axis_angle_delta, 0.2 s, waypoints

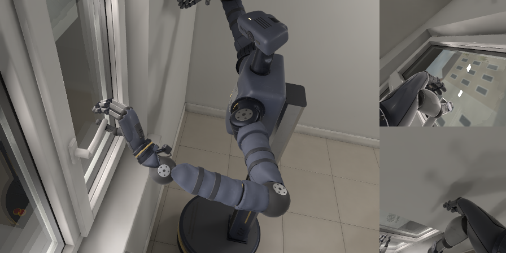R 349 -87 1651, 25 90 -35, 90 -35 -26, 96, tips 15 -12 123, 21 106 124, 4 106 125, -13 107 122, -28 104 102. L 496 484 1562, 99 -11 -9, -2 48 -88, 25, tips 21 -25 125, 21 -65 125, 4 -65 125, -12 -66 122, -28 -68 109. Camera 218 1069 2176, 5 -70 -71, -98 -17 10

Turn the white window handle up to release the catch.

right position: 0.3 0.1 0.0
left position: -2.7 0.1 1.3; rotation: 0.49 -0.14 0.86 3.1; gripper: 0.9; thumb: -1.8 -3.1 -1.1; index: 0.0 0.0 0.0; ring: 0.0 0.0 0.0; little: 0.0 0.0 0.0
